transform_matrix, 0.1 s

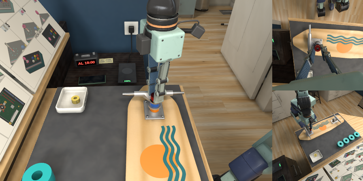R 415 -239 106, 0 0 -100, -5 100 0, 23. Base. Camera 603 149 466, -25 -73 -64, -95 32 0
matrix: -0.999 -0.051 0.003 0.415 -0.051 0.999 -0.002 -0.239 -0.003 -0.002 -1.000 0.106; gripper: 0.023
base: 0.000 0.000 0.000

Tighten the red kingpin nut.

matrix: -0.925 0.380 0.004 0.415 0.380 0.925 0.002 -0.239 -0.003 0.004 -1.000 0.105; gripper: 0.018
